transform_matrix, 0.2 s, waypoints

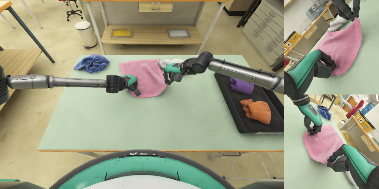R 489 -138 882, 0 0 -100, 77 64 -1, 0, tips 16 39 126, 22 51 126, 8 52 126, -13 47 122, -28 49 109. L 485 53 815, 8 -3 -100, -90 43 -9, 0, tips 16 -49 120, 24 -52 124, 4 -58 125, -13 -50 122, -27 -52 109. Base. Head 0 54. Camera 92 0 1372, 54 0 -84, 0 -100 0
right matrix: -0.643 0.766 -0.004 0.489 0.766 0.643 -0.003 -0.138 0.001 -0.005 -1.000 0.882; gripper: 0.000; thumb: 0.016 0.039 0.126; index: 0.022 0.051 0.126; middle: 0.008 0.052 0.126; ring: -0.013 0.047 0.122; little: -0.028 0.049 0.109
left matrix: -0.428 -0.900 0.080 0.485 -0.904 0.427 -0.034 0.053 -0.003 -0.087 -0.996 0.815; gripper: 0.000; thumb: 0.016 -0.049 0.120; index: 0.024 -0.052 0.124; middle: 0.004 -0.058 0.125; ring: -0.013 -0.050 0.122; little: -0.027 -0.052 0.109
base: 0.000 0.000 0.000
head: 0.000 0.949

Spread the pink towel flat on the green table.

right matrix: -0.644 0.765 -0.005 0.490 0.765 0.644 -0.003 -0.138 0.001 -0.006 -1.000 0.882; thumb: 0.021 0.082 0.100; index: 0.018 0.027 0.113; middle: 0.005 0.039 0.119; ring: -0.013 0.046 0.122
left matrix: -0.427 -0.901 0.076 0.484 -0.904 0.426 -0.032 0.054 -0.003 -0.082 -0.997 0.817; thumb: 0.020 -0.074 0.104; index: 0.019 -0.036 0.116; middle: 0.005 -0.045 0.120
